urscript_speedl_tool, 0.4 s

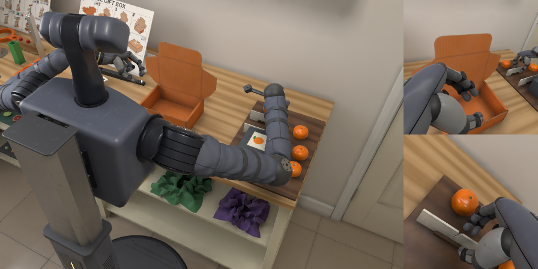R 297 964 1088, 0 100 0, 45 0 89, 25, tips 15 27 124, 23 67 125, 6 67 125, -10 40 66, -22 39 59. L -215 771 1083, 64 69 -33, -56 13 -82, 25, tips 15 -27 124, 24 -67 126, 6 -67 125, -10 -41 66, -21 -39 60. Base. Camera 1815, 1 70 71, 100 -2 0

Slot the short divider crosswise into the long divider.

speedl(in_tool([0.000, 0.000, 0.000, 0.00, 0.00, 0.00]), a=5) # right
rq_move(227) # right
set_thumb([-0.001, 0.020, 0.001]) # right
set_index([-0.002, -0.020, 0.001]) # right
set_middle([0.000, -0.018, 0.000]) # right
set_ring([0.000, 0.000, 0.000]) # right
set_little([0.000, 0.000, 0.000]) # right
speedl(in_tool([0.000, 0.000, 0.000, 0.00, 0.00, 0.00]), a=5) # left
rq_move(189) # left
set_thumb([0.000, 0.000, 0.000]) # left
set_index([0.000, 0.000, 0.000]) # left
set_middle([0.000, 0.000, 0.000]) # left
set_ring([0.000, 0.000, 0.000]) # left
set_little([0.000, 0.000, 0.000]) # left
set_base([0.000, 0.000, 0.000])
